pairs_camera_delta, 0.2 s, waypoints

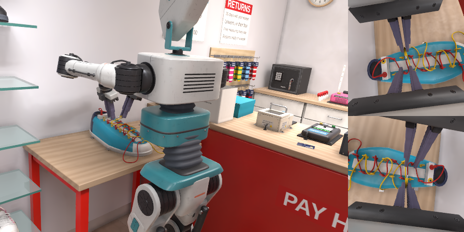R -290 -5 1634, -39 91 15, -72 -40 57, 7. L -347 -1 1576, 3 81 58, 71 39 -58, 20. Base. Camera 1357, 10 -96 -26

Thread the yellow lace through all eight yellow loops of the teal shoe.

R: position x=+5 y=+4 z=+28 grip=-7 | L: position x=+9 y=+1 z=+26 rotation rx=+0.3 ry=-0.1 rz=+0.4 | base forward=+0 left=+0 turn_left=+0.0
